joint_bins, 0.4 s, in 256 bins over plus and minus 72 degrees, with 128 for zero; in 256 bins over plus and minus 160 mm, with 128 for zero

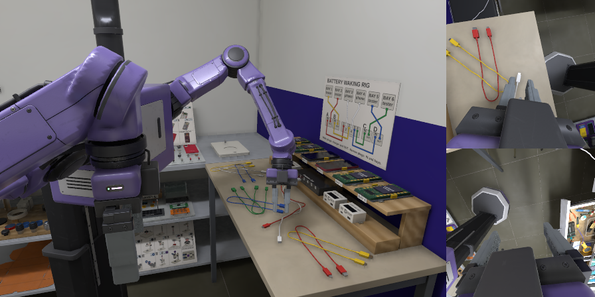R joints 136 106 75 142 -4 -159 86, 279 -360 315, 0 0 -100, 42 -91 0, 94. L joints 129 31 19 110 -9 -29 -74, 470 163 107, 3 -45 -89, -100 -8 0, 25. Torso joints 772. Base. Camera 479 -655 556, -22 93 -30, 97 22 -1

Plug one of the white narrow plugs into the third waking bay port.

128 128 128 128 128 128 128 255 104 126 134 116 123 137 119 67 128 128 128 128
